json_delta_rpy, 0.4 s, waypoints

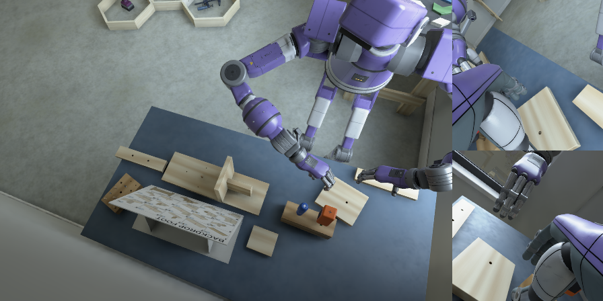R 454 -21 145, 16 37 -92, 19 90 39, 43, tips 15 18 124, 21 75 126, 4 76 126, -12 77 122. L 408 167 156, 17 -1 -99, 22 98 3, 96, tips 15 12 123, 21 -106 124, 4 -107 126, -13 -107 121. Base. Camera 874 -142 1194, -35 -22 -91, -37 92 -8

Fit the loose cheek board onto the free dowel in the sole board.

{"right": {"position": {"x": -16.1, "y": 38.2, "z": -68.7}, "rotation": {"roll": 7.4, "pitch": 2.5, "yaw": -1.5}, "grip": 0.46, "thumb": {"thumb_x": 0.1, "thumb_y": -1.1, "thumb_z": 0.1}, "index": {"index_x": 0.0, "index_y": 0.6, "index_z": 0.1}, "middle": {"middle_x": 0.0, "middle_y": 0.3, "middle_z": 0.1}, "ring": {"ring_x": 0.0, "ring_y": -0.2, "ring_z": 0.0}}, "left": {"position": {"x": 70.5, "y": 65.7, "z": -79.2}, "rotation": {"roll": 0.5, "pitch": 8.9, "yaw": -2.6}, "thumb": {"thumb_x": 0.1, "thumb_y": -0.6, "thumb_z": 0.0}, "index": {"index_x": -0.1, "index_y": 0.6, "index_z": 0.0}, "middle": {"middle_x": 0.0, "middle_y": 0.1, "middle_z": 0.1}, "ring": {"ring_x": 0.0, "ring_y": 0.7, "ring_z": 0.4}}, "base": {"forward": 0.0, "left": -0.1, "turn_left": 0.0}}
